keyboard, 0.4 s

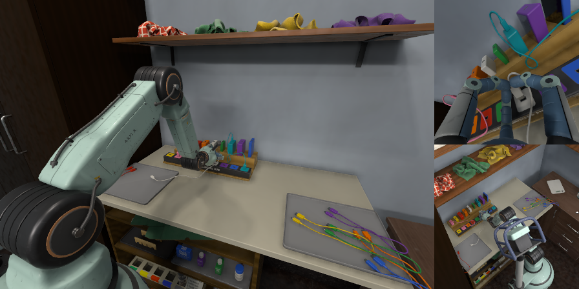R -11 451 926, 35 29 89, 24 89 -39, 3, tips 0 -2 133, 13 7 133, -11 6 132. Base. Camera 551, 0 40 92, 100 0 0

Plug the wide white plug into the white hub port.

> a1 f8 w2 x3
